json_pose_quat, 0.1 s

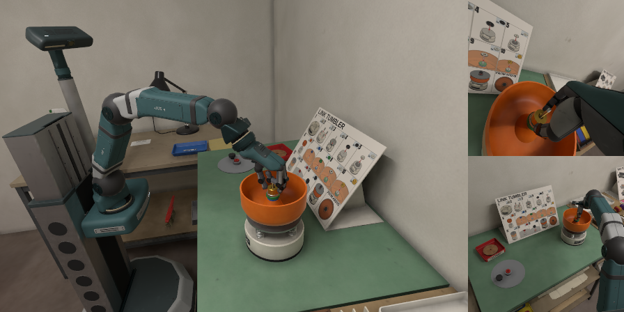R 634 -300 190, 8 9 -99, 79 -62 0, 15, tips 14 26 124, 15 69 125, 7 44 69. Camera 520 -872 575, 3 90 -44, 99 -7 -8
{"arm": {"position": [0.634, -0.300, 0.190], "rotation": [0.025, -0.898, -0.435, -0.054], "gripper": 0.015, "thumb": [0.014, 0.026, 0.124], "index": [0.015, 0.069, 0.125], "middle": [0.007, 0.044, 0.069]}}

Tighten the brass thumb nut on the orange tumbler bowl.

{"arm": {"position": [0.635, -0.300, 0.190], "rotation": [0.025, -0.899, -0.435, -0.054], "gripper": 0.019, "thumb": [0.015, 0.023, 0.124], "index": [0.016, 0.072, 0.125]}}
